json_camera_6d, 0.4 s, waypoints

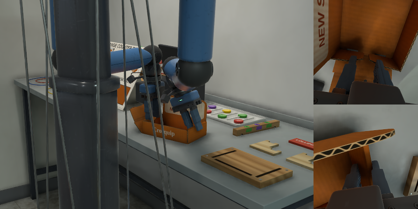R 133 81 1419, 34 94 3, 74 -25 -62, 24. L -15 40 1522, 1 97 25, -59 21 -78, 34. Base. Camera 468, 0 -97 -25
{"right": {"position": [0.133, 0.081, 1.419], "rotation": [0.579, -0.229, 0.783, 0.742, -0.249, -0.622], "gripper": 0.024}, "left": {"position": [-0.015, 0.040, 1.522], "rotation": [0.811, 0.139, -0.569, -0.585, 0.212, -0.783], "gripper": 0.034}, "base": [0.000, 0.000, 0.000]}

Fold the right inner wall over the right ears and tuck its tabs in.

{"right": {"position": [0.139, 0.088, 1.418], "rotation": [0.575, -0.229, 0.785, 0.742, -0.258, -0.619], "gripper": 0.034}, "left": {"position": [-0.017, 0.051, 1.524], "rotation": [0.812, 0.146, -0.566, -0.584, 0.196, -0.788], "gripper": 0.036}, "base": [0.000, 0.000, 0.000]}
